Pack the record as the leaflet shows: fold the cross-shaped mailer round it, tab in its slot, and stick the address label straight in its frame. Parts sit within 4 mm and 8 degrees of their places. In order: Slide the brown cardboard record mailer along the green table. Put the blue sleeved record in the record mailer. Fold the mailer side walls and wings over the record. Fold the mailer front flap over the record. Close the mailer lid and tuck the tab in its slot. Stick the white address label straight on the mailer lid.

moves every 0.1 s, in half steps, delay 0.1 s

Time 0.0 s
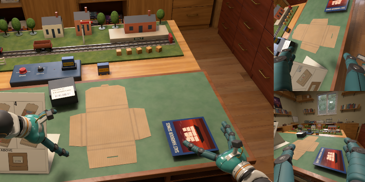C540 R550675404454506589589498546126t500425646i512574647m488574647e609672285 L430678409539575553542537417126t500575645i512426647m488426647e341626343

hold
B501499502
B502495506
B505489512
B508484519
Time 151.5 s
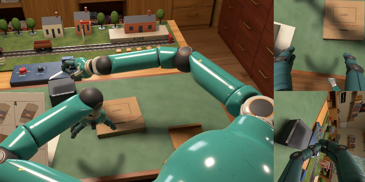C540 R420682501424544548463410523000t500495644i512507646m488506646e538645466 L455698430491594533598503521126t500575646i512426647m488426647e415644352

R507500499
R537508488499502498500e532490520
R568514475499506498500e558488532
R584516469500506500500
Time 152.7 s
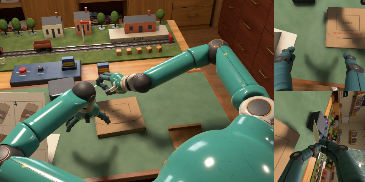C540 R459691487428545553464410527000t500495644i512507646m488506646e570645478 L448700441492594533598501521126t500575646i512426647m488426647e416646356

R566528476500504500500 L450512574503500500500
R559526477500504500500e535508502 L454512575504500499500
R550526482 L457514573
R528526490 L467516569
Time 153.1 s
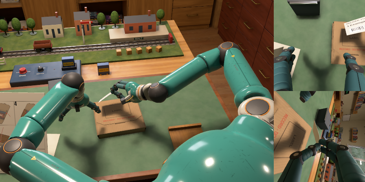C540 R473697482430545555465411528000t500495644i512506646m488506646e580648479 L437703457493593535598500521126t500575646i512426647m488426647e420649365

R510526497 L478520568503500500500
R500516500 L488520567
L495522559
L500514537
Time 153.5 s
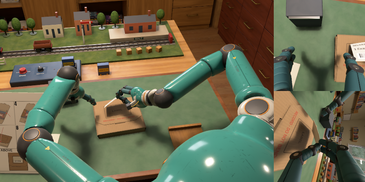C540 R477702480430545555465411528000t500495644i512506646m488506646e582651479 L432707472493593536598499521126t500575646i512426647m488426647e429652377

hold
hold
L499500498501500502500
L500500500
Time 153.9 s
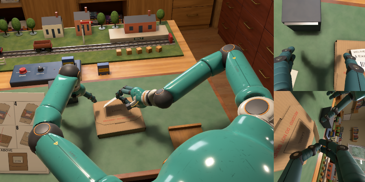C540 R477702480430545555465411528000t500495644i512506646m488506646e582651479 L432709477493593536598500521126t500575646i512426647m488426647e433653381

R500502500
R502508499 L501500502
R502516496500498500500 L501500504
R503520495500496500500 L501502504
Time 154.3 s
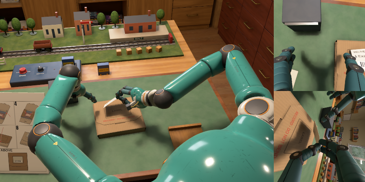C540 R477703480430545555465411528000t500495644i512506646m488506646e582652479 L432709477492593537598500521126t500575646i512426647m488426647e433653381

R508520494 L505502503
R512520493 L512506505
R511520491 L518508506
R509522492e500508500 L524510506
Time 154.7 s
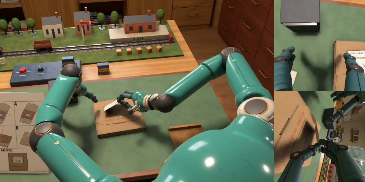C540 R479707479429545554464411528000t500495644i512506646m488506646e583655479 L433710478492593537598500521126t500575646i512426647m488426647e434654382

R509522492i500475485m500475485 L525510505
R508520494 L526510507
R506518495 L526510507
R505516496 L526510507
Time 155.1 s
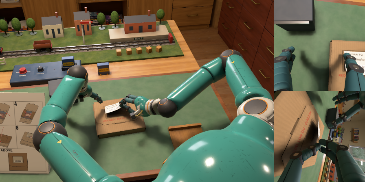C540 R481712477429545554464411528000t500495644i512506646m488506646e583657479 L438712479492593537598500521126t500575646i512426647m488426647e435655383

R504512499 L524510506
R503508500 L517508504
hold
hold
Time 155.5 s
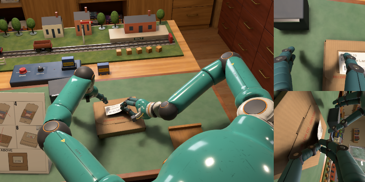C540 R481715477429545554464411528000t500495644i512506646m488506646e583659479 L443714481492593537598500521126t500575646i512426647m488426647e437656385

hold
hold
Rt500524485 L502504499
R498498501 L503510497
L503514497
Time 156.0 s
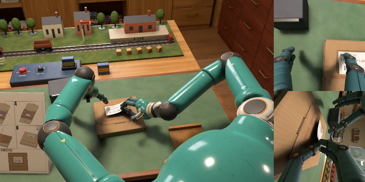C540 R481715477429545554464411528000t500495644i512506646m488506646e583659479 L443714481492593537598500521126t500575646i512426647m488426647e437656385

R498500501 L503514497
L504514499
L504514499
L502514499
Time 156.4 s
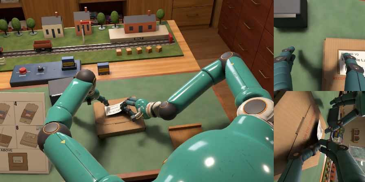C540 R481715477429545554464411528000t500495644i512506646m488506646e583659479 L444717480492593537598500521126t500575646i512426647m488426647e437657385

L500512500
L500512500
L500512500
L500508500
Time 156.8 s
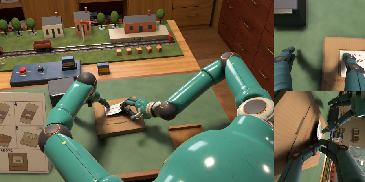C540 R481715477429545554464411528000t500495644i512506646m488506646e583659479 L445720480492593537598500521126t500575646i512426647m488426647e437659385

hold
hold
L500504500
L500508500
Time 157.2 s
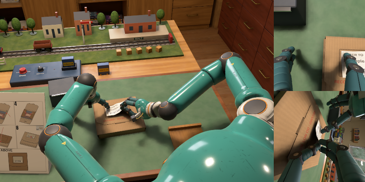C540 R481715477429545554464411528000t500495644i512506646m488506646e583659479 L445721480493593537598500521126t500575646i512426647m488426647e437659385

R498500501 L500510500
L500512500t500499500
hold
hold
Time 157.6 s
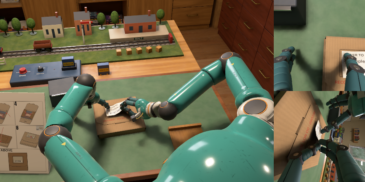C540 R481714477429545554464411528000t500495644i512506646m488506646e583659479 L444721480493593537598499521126t500576645i512426647m488426647e437660385

Lt500498501
hold
Rt500518490i500481489m500480489 Lt500497501
R498498501t500506497i500493497m500493497
R497496503t500499500i500501500m500501500 Lt500497501
R495494504t500498500i500502500m500502500
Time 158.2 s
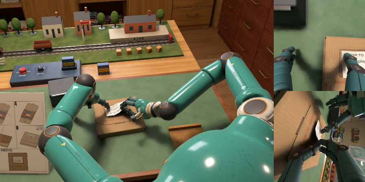C540 R481714477429545554464411528000t500495644i512506646m488506646e583659479 L444721480494593537598498521126t500576645i512426647m488426647e437660384

R497496505t500500499i500501500m500501500
R497496505t500499500i500501500m500501500 Lt500497502
R495496504t500496500i500504500m500504500 Lt500496502
R495496504t500485501i500513500m500513500
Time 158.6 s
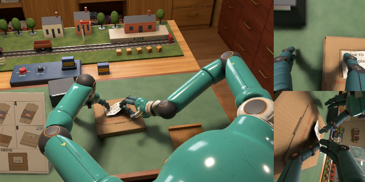C540 R480713477429545554464411528000t500493643i512508646m488508646e583658479 L444721480494593537598498521126t500576645i512426647m488426647e437660384

R495496504t500490502i500505500m500505500
R497496503t500482501i500511500m500511500
R497496503t500488501i500505500m500505500
R497496503t500483500i500510501m500510500 Lt500496502
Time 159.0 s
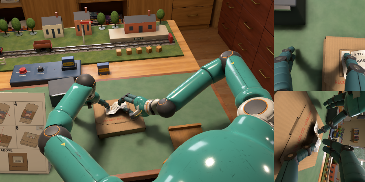C540 R480712478429545554464411528018t500481645i512517646m488516646e583658479 L445721480494593537598498521126t500576645i512426647m488426647e437660384

R497496503t500490500i500506500m500506500
R497496503t500496500i500508500m500508500
R497494503t500499500i500507500m500508500
R498494504t500499500i500507500m500507500
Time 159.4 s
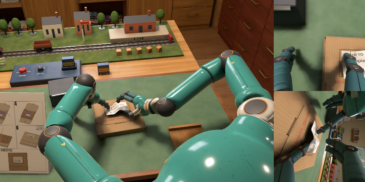C540 R479711478429545554464411528042t500466645i512526646m488525646e583657479 L445721480494593537598498521126t500576646i512426647m488426647e437660384

R497494503t500497500i500507500m500507500 Lt500495501
R497496503t500496500m500505500
R497496503t500495500i500505500m500505500
R497496503t500494500i500505500m500505500
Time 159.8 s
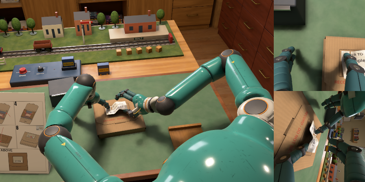C540 R478710479429545554464411528052t500464645i512533646m488533646e582657479 L445721480494593538598498521126t500575645i512426647m488426647e437660384

R497496503t500494500i500505500m500505500
R497498503t500494500i500504500m500504500
R497498503
R498498501 Lt500495502
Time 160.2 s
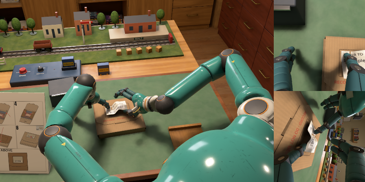C540 R478709479429545554464411528064t500457645i512539646m488539646e582656479 L445721480494593537598498521126t500575645i512426647m488426647e437660384

hold
Rt500501500
hold
Rt500502501 Lt500495503
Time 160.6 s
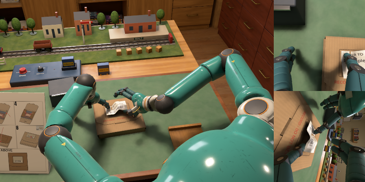C540 R478709479429545554464411528067t500455645i512540646m488540646e582656479 L445721480494593537598498521126t500575645i512426647m488426647e437660384

Rt500502501
Rt500502500
Rt500502500
Rt500502500
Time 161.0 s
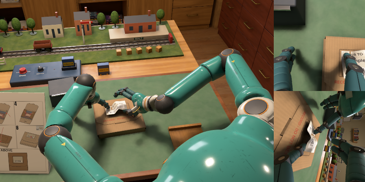C540 R478708479429545554464411528065t500457646i512540646m488540646e582656479 L445721480494593538598498521126t500575646i512426647m488426647e437660384

hold
R504500499
R509500498e504492502 Lt500495501
R510502497
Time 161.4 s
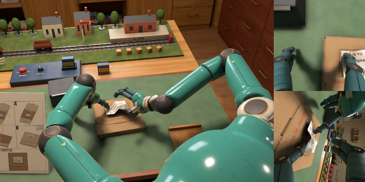C540 R478708479429545554464411528063t500459646i512540646m488540646e583656479 L445721480494593538598498520126t500575646i512426647m488426647e437660384

R510502497
R510500497
R510500497
R512500495
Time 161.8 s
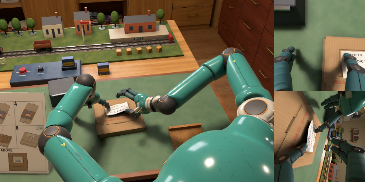C540 R480709478429545554465411527063t500459646i512540646m488540646e584655479 L445721480494593537598498520126t500576645i512426647m488426647e437660384

R512500495t500500499
Lt500493503
hold
Lt500492503
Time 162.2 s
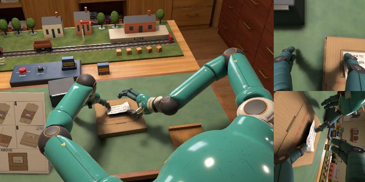C540 R482708478429545554465410527063t500459646i512540646m488540646e585655479 L445722480494593537598498520126t500577644i512426647m488426647e437660384

hold
hold
Lt500491504
hold
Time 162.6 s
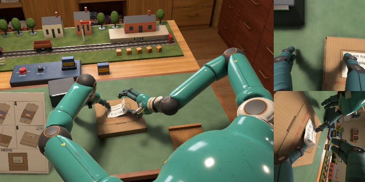C540 R482709478429545554465411527063t500459645i512540646m488540646e585655479 L445721480494593537598498520126t500577645i512426647m488426647e437660385

Rt500499500 Lt500491504
R498500501
R494500502 Lt500491503
R490500503 Lt500491503
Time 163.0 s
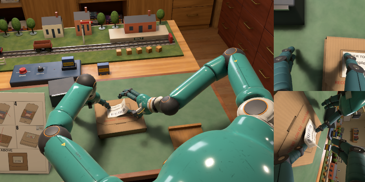C540 R482709478429545554464411528063t500459645i512540646m488540646e585655479 L445721480494593537598498520126t500576645i512426647m488426647e437660385

R488502505 Lt500491503
R491502505
R495500504
hold
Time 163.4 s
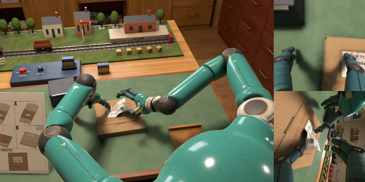C540 R480709478429545554464411528064t500459645i512540646m488540646e584655479 L445721480494593537598498520126t500576645i512426647m488426647e437660385

Lt500491503
hold
L494508500
L496502501
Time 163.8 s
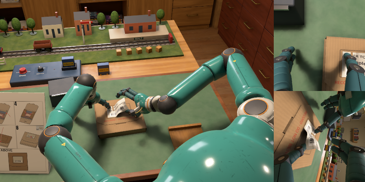C540 R480708478429545554464411528064t500459645i512540646m488540646e584655479 L445721480494593537598498520126t500575645i512426647m488426647e437660385

L498498501t500491503
L498494501
L498492501
L498490501t500498501
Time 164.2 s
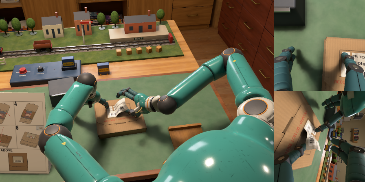C540 R480709478429545554464411528064t500459645i512540646m488540646e584655479 L445720480493593537598499520126t500569648i512426647m488426647e437659385

L501492502t500504499
Lt500507498
Lt500507498
L500500500t500504498
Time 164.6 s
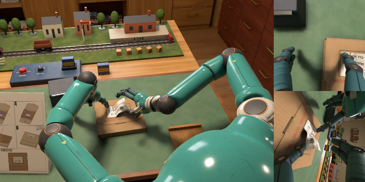C540 R480708478429545554464411528064t500459645i512540646m488540646e584655479 L445719480492593537598500521126t500572647i512426647m488426647e437658385

Lt500502499
hold
L500500500
L502500499
Rt500501500
hold
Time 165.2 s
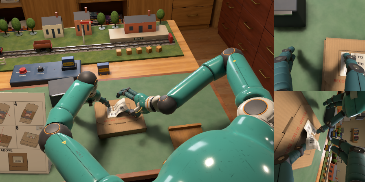C540 R480708478429545554464411528064t500459645i512540646m488540646e584655479 L445719480492593537598500521126t500575646i512426647m488426647e437658385

Rt500501501
Rt500500501
hold
hold
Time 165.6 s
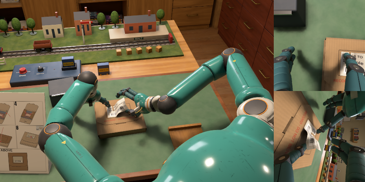C540 R480709478429545554464411528063t500459646i512540646m488540646e584655479 L445719480492593537598500521126t500575646i512426647m488426647e437658385

R500502500 L492500491
Rt500507499i500495500m500495500 L485498482
R502504499t500518497i500487499m500487499 L479498478
R502504499t500521495i500484498m500484498 L480500480
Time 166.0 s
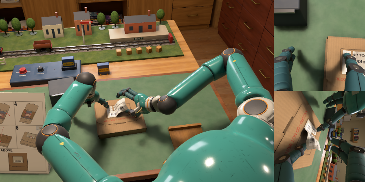C540 R480709478429545554464411528062t500460646i512539646m488539646e584655479 L444719478492593537598500521126t500575646i512426647m488426647e435658383

R502504499t500524492i500481496m500481496 L486502483
R502504499t500514495i500488497m500488497 L491506489
R502504499t500490504i500504502m500503502 L496510495
R502504499t500488506i500506503m500506503 L499514498
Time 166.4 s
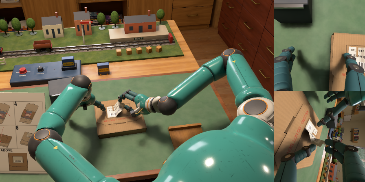C540 R480710478429545554464411528017t500485639i512520643m488520643e584656479 L440719475492593537598500521126t500575646i512426647m488426647e432658380

R502504499t500487506i500505503m500505503 L499516498
R502504499t500499502i500498501m500498501 L500514500
R502504499t500503500i500498500m500498500 L500510500
R502504499t500512496i500492498m500492498
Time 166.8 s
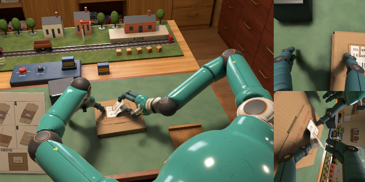C540 R481710478429545554464411528035t500473646i512525646m488525646e584656479 L440721474493593537598499521126t500576645i512426647m488426647e432660379

R502504499t500521491i500486495m500486495
R502504499t500522490i500484494m500484494 Lt500498501
R502504499t500522489i500481493m500481493
R503504500t500515493i500486495m500486495 Lt500497501
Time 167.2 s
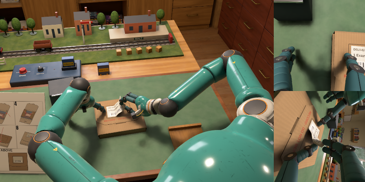C540 R481711477429545554464411528004t500492639i512513642m488512642e584657479 L440721474494593537598499521126t500577645i512426647m488426647e431660379

R502506499t500505500i500493499m500493499
R502508499t500499504i500498502m500499502 Lt500496501
R502510499t500497504i500500502m500500502
R503512500t500499503i500498501m500498501
